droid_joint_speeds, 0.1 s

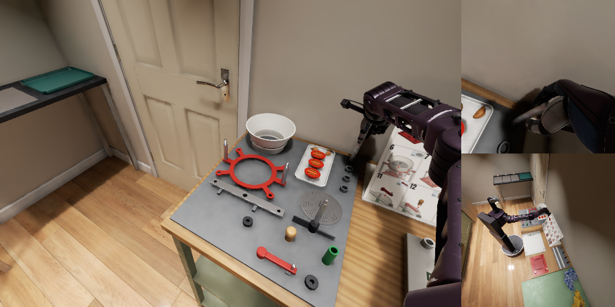R joints 100 57 -116 46 74 -58 58, 563 -576 120, 0 0 -100, 50 -87 0, 28, tips 13 19 104, 20 60 105, 5 59 105, -9 34 56, -18 33 50. Torso joints 662. Base. Head -14 41. Camera 133 -24 531, 73 -18 -66, -24 -97 0

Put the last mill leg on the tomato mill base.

[0.00, 0.00, 0.00, 0.00, 0.00, 0.00, 0.00, 0.76, -0.001, 0.025, 0.000, 0.000, -0.020, 0.000, 0.000, -0.024, 0.000, 0.000, 0.000, 0.000, 0.000, 0.000, 0.000, 0.000, 0.000, 0.000, 0.00, 0.00, 0.00]
